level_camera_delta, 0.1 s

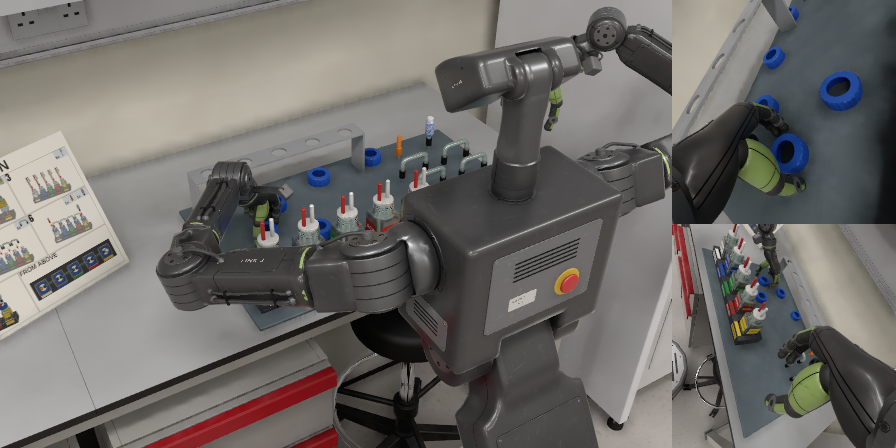R 367 754 1323, 0 100 1, -97 -1 25, 52, tips 15 13 125, 24 80 125, 6 80 126, -10 40 65, -21 39 59. L -166 1010 1325, 1 100 0, -28 0 -96, 68, tips 15 -4 125, 23 -87 125, 6 -87 125, -9 -40 66, -22 -39 59. Base. Camera 1038, -1 60 80, 100 2 0

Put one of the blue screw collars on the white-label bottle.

R500500500500500500501t500500500i500500500m500500500r500500500l500500500 L500503500500500500493t500497500i500505500m500505500r500500500l500500500
